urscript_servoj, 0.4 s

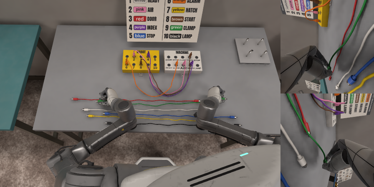R joints 19 40 -64 107 -21 -98 46, 512 -320 49, 3 -76 -65, 100 5 -1, 1, tips 16 38 135, 17 63 136, 7 49 67, -11 47 60. L joints 9 33 -52 107 -30 -98 36, 490 333 50, -3 76 -65, -100 -2 1, 2, tips 16 -37 135, 17 -62 136, 7 -49 67, -11 -47 60. Torso joints 892. Base. Camera 107 113 1040, 40 1 -92, 2 -100 0
servoj([0.3243, 0.6991, -1.1146, 1.8736, -0.3723, -1.7175, 0.7987]) # right
rq_move(251) # right
set_thumb([0.016, 0.038, 0.135]) # right
set_index([0.017, 0.063, 0.136]) # right
set_middle([0.007, 0.049, 0.067]) # right
set_ring([-0.011, 0.047, 0.060]) # right
servoj([0.1606, 0.5831, -0.9002, 1.8688, -0.5212, -1.7037, 0.6365]) # left
rq_move(251) # left
set_thumb([0.016, -0.037, 0.135]) # left
set_index([0.017, -0.062, 0.136]) # left
set_middle([0.007, -0.049, 0.067]) # left
set_ring([-0.011, -0.047, 0.060]) # left
set_torso([0.892])
set_base([0.000, 0.000, 0.0000])

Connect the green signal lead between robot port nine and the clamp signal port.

servoj([0.3357, 0.7194, -1.0972, 1.9199, -0.3230, -1.7119, 0.7944]) # right
rq_move(255) # right
set_thumb([0.018, 0.053, 0.130]) # right
set_index([0.019, 0.048, 0.130]) # right
servoj([0.1623, 0.5877, -0.8732, 1.9153, -0.4800, -1.7046, 0.6134]) # left
rq_move(255) # left
set_thumb([0.018, -0.053, 0.130]) # left
set_index([0.020, -0.047, 0.130]) # left
set_middle([0.007, -0.049, 0.068]) # left
set_base([0.000, 0.000, 0.0001])
